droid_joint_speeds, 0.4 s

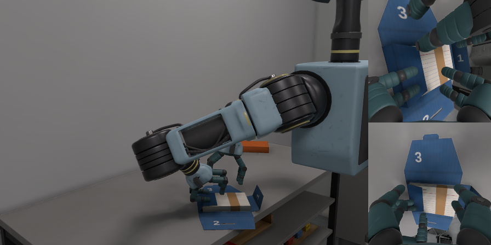R joints 81 35 -97 107 -103 69 30, 438 -48 75, 9 18 -98, -70 -69 -19, 92, tips 19 -54 131, 19 54 131, -19 54 131, -19 -54 131. L joints 61 39 -85 94 -76 58 -101, 412 22 39, -22 -61 -76, -72 -42 55, 36, tips 19 26 110, 19 -26 111, -19 -25 110, -19 26 111. Torso joints 703. Base. Camera -268 865 496, 68 -70 -20, -72 -70 -1

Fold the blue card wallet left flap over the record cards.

[-0.03, 0.85, -0.15, 1.00, -0.77, -0.36, 0.37, 0.18, 0.000, 0.000, 0.000, 0.000, 0.000, 0.000, 0.000, 0.000, 0.000, 0.000, 0.000, 0.000, 0.00, 0.01, 0.02, -0.06, 0.04, 0.04, -0.07, 0.67, 0.000, 0.000, 0.000, 0.000, 0.000, 0.000, 0.000, -0.003, 0.000, 0.000, 0.000, 0.000, -0.001, 0.000, 0.000, 0.000]
